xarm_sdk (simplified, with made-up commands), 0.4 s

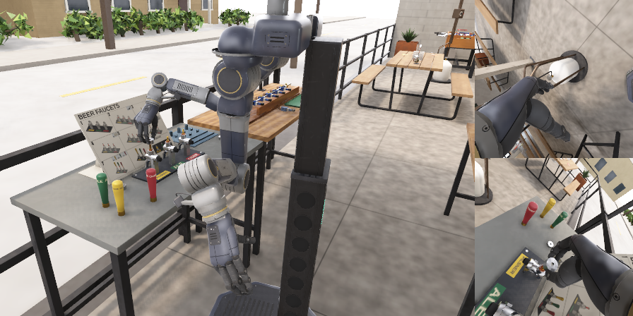R 539 -85 159, 1 0 -100, 11 99 0, 23, tips 15 27 124, 24 65 126, 6 65 125, -10 43 56, -22 42 51. L -28 463 138, -58 -43 -69, 5 -87 50, 96, tips 15 12 123, 21 -106 124, 4 -106 125, -13 -107 122, -28 -104 102. Base. Camera -182 1053 682, 27 -87 -42, -95 -30 3
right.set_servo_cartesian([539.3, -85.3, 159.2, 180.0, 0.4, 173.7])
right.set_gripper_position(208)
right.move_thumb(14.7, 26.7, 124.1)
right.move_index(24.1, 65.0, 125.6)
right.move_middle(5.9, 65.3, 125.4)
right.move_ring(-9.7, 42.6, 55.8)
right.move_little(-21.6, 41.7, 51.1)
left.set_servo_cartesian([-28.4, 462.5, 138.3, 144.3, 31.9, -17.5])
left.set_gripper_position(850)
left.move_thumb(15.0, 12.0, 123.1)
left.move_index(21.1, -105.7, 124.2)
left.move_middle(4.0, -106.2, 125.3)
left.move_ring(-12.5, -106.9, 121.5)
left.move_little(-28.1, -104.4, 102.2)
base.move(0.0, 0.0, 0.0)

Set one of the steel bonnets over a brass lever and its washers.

right.set_servo_cartesian([540.0, -85.1, 149.5, 180.1, 0.2, 173.7])
right.set_gripper_position(77)
right.move_thumb(16.9, 49.2, 117.1)
right.move_index(22.0, 52.5, 121.6)
right.move_middle(5.6, 54.3, 121.3)
right.move_ring(-10.2, 42.1, 56.0)
right.move_little(-21.2, 41.6, 51.5)
left.set_servo_cartesian([-28.5, 462.6, 138.3, 144.4, 31.9, -17.5])
base.move(-0.1, 0.1, 0.0)
